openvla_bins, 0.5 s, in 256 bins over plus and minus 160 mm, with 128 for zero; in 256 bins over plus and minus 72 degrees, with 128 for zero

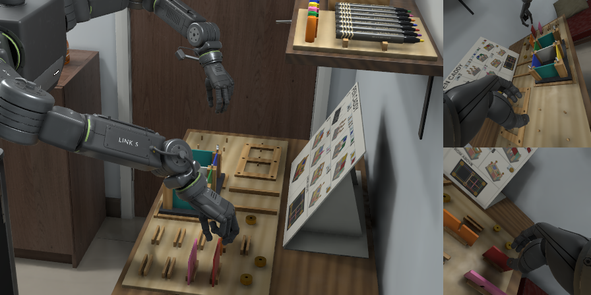R -9 182 1355, -4 90 44, 99 10 -11, 19, tips 12 24 105, 20 54 106, 6 55 106, -8 34 55, -18 32 50. L -17 -112 1829, -4 90 44, -52 -40 76, 32, tips 13 -17 104, 20 -61 105, 5 -62 106, -9 -34 55, -18 -32 50. Base. Camera 868, 4 -90 -44

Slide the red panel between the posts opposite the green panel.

127 154 141 128 129 128 3 128 135 128 128 120 128 128 119 128 128 128 128 128 128 128 128 128 128 128 128 128 102 128 128 128 128 128 128 128 128 128 128 128 128 128 128 128 128 128 128
